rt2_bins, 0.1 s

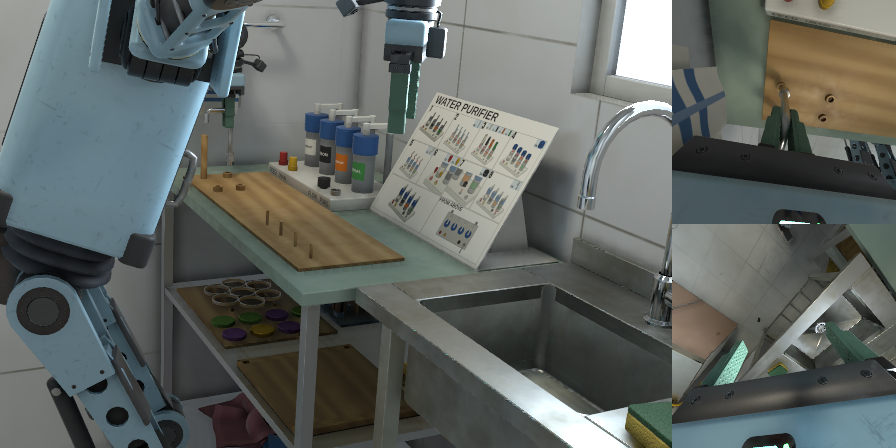R 334 -370 353, -1 0 -100, 42 91 0, 110. L 256 686 146, 1 0 -100, 14 -99 0, 11. Base. Camera -36 -1454 543, 25 93 -28, 97 -24 6

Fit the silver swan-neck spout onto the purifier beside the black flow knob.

0 128 128 128 128 128 128 0 140 115 138 128 128 130 255 128 128 128
